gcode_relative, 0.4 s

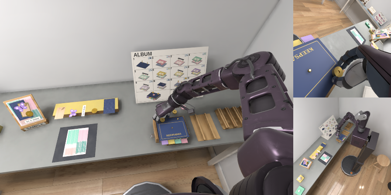R 427 -175 932, 1 1 -100, -10 100 1, 28, tips 13 19 104, 20 59 105, 5 59 106, -8 34 55, -18 33 50. Base. Camera 122 -21 1575, 57 -14 -81, -24 -97 0

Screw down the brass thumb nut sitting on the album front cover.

G91 G1 X-0.5 Y-1.6 Z-0.7 A-0.4 B0.0 C44.8 S17.1
M100 (thumb) -0.9 5.5 0.0
M100 (index) 0.0 -5.0 0.0
M100 (middle) 0.0 -6.1 0.0
